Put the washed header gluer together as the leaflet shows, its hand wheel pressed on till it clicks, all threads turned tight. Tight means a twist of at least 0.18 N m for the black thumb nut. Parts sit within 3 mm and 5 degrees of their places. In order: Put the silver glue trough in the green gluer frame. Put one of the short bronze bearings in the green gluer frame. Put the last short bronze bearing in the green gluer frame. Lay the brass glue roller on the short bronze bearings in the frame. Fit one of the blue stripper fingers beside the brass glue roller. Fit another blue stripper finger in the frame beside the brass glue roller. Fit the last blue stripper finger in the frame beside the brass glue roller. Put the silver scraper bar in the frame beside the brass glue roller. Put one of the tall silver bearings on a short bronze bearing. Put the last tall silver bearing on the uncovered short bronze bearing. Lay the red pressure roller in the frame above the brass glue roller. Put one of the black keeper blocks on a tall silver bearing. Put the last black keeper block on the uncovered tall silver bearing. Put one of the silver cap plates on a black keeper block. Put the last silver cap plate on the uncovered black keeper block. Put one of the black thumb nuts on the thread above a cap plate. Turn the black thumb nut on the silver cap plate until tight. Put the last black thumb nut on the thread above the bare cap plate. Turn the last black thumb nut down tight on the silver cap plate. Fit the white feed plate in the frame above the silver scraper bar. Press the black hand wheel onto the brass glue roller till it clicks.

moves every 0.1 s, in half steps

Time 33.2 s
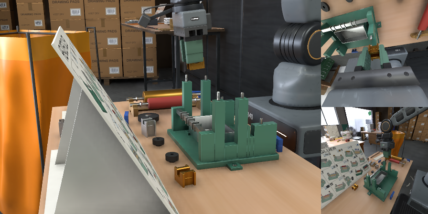C514 R518532469508600501478501598025e583449504

R504534489
R500524500
hold
hold
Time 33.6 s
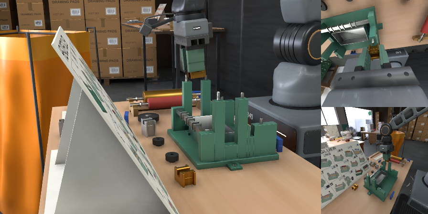C514 R518536469508600501477501597025e582450503

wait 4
R500502500
R500506498502500500500
R500508498
R498506500
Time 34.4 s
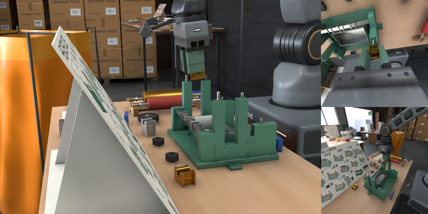C514 R518537468508600502478500597025e581450502

R500504502
R500504500
hold
R496502499
